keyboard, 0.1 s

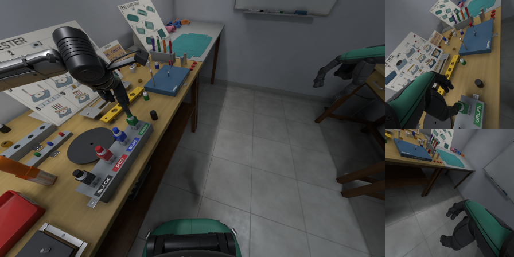R 411 226 335, 0 100 0, -23 0 97, 47, tips 15 16 125, 24 77 125, 6 78 125, -9 41 66, -21 39 60. L -225 292 331, 1 100 -1, 46 -2 -89, 38, tips 16 -19 125, 24 -73 125, 6 -72 125, -10 -40 66, -22 -39 59. Base. Camera 425, 0 78 62, 100 -1 0

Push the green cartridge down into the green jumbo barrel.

R> x1 L> a1 r7 w10 e2 z4 thumb 0 -2 0
